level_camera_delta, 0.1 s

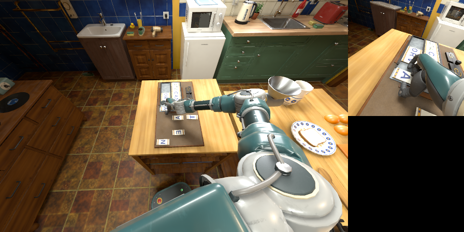R -64 668 516, -45 89 5, -4 -7 100, 28, tips 16 17 107, 16 75 108, 6 44 69, -10 42 60, -22 41 55. Base. Head -22 56. Camera 683, 0 83 56, 100 0 0

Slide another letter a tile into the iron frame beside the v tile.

R499499503507499500501t499499500i500500500m500500503r500498503l501499502 B500500500
